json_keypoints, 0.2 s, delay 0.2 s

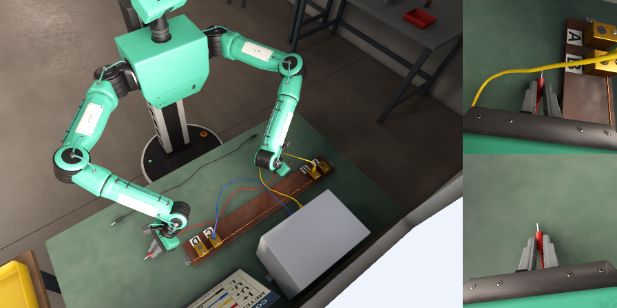R 670 -419 19, 2 -64 -77, -100 -4 0, 12. L 658 227 20, 1 64 -77, 100 0 1, 12. Base. Camera 1062 -357 1088, -46 32 -83, 56 83 1
{"right": {"points": [666.8, -342.5, 111.7, 685.4, -418.5, 19.3, 653.8, -419.8, 19.5]}, "left": {"points": [656.5, 150.4, 112.1, 673.6, 227.3, 20.2, 641.9, 227.4, 19.9]}, "base": [0.0, 0.0, 0.000]}

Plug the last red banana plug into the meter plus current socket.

{"right": {"points": [634.5, -333.0, 124.5, 647.6, -409.2, 32.2, 627.1, -410.1, 32.2]}, "left": {"points": [624.6, 116.9, 132.7, 636.0, 193.8, 40.7, 615.8, 193.8, 40.5]}, "base": [-0.2, 0.0, 0.000]}
